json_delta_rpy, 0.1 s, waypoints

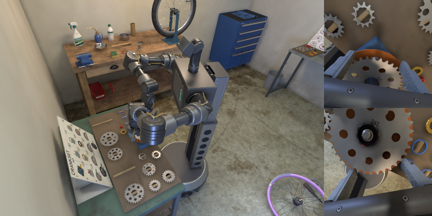R 354 106 961, 7 12 -99, 86 -52 0, 90. L 419 215 962, -7 -13 -99, 87 -50 1, 91. Base. Camera 443 958 1905, -16 -72 -68, -98 18 4

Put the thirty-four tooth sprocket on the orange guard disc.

{"right": {"position": {"x": 3.4, "y": 7.3, "z": -7.2}, "rotation": {"roll": 1.3, "pitch": -1.1, "yaw": 1.1}, "grip": 0.79}, "left": {"position": {"x": -4.4, "y": -8.8, "z": -8.2}, "rotation": {"roll": -1.8, "pitch": 0.9, "yaw": -0.3}, "grip": 0.79}, "base": {"forward": 0.0, "left": 0.0, "turn_left": -0.1}}
